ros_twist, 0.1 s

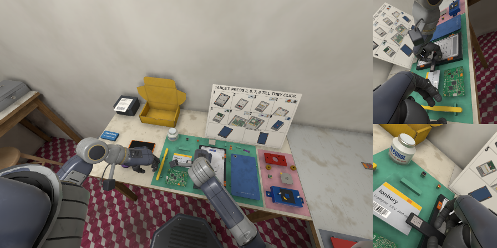R 393 12 38, 0 0 -100, 100 0 0, 7, tips 18 31 107, 18 61 108, 6 44 64, -10 42 56, -22 41 51. L 298 209 123, 0 -1 -100, -50 87 0, 27, tips 15 -26 124, 24 -68 126, 7 -67 125, -10 -40 66, -21 -39 60. Base. Camera 107 15 696, 62 11 -78, 18 -98 0

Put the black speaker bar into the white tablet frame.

right_twist: {linear: {x: -0.154, y: -0.143, z: -0.003}, angular: {x: 0.00, y: 0.00, z: 0.00}}
right_gripper: {position: 0.000}
right_thumb: {thumb_x: 0.000, thumb_y: 0.000, thumb_z: 0.000}
right_index: {index_x: 0.000, index_y: 0.000, index_z: 0.000}
right_middle: {middle_x: 0.000, middle_y: 0.000, middle_z: 0.000}
right_ring: {ring_x: 0.000, ring_y: 0.000, ring_z: 0.000}
right_little: {little_x: 0.000, little_y: 0.000, little_z: 0.000}
left_twist: {linear: {x: 0.000, y: 0.000, z: 0.000}, angular: {x: 0.00, y: 0.00, z: 0.00}}
left_gripper: {position: 0.026}
left_thumb: {thumb_x: 0.000, thumb_y: 0.000, thumb_z: 0.000}
left_index: {index_x: 0.000, index_y: 0.000, index_z: 0.000}
left_middle: {middle_x: 0.000, middle_y: 0.000, middle_z: 0.000}
left_ring: {ring_x: 0.000, ring_y: 0.000, ring_z: 0.000}
left_little: {little_x: 0.000, little_y: 0.000, little_z: 0.000}
cmd_vel: {linear: {x: 0.000, y: 0.000}, angular: {z: 0.00}}
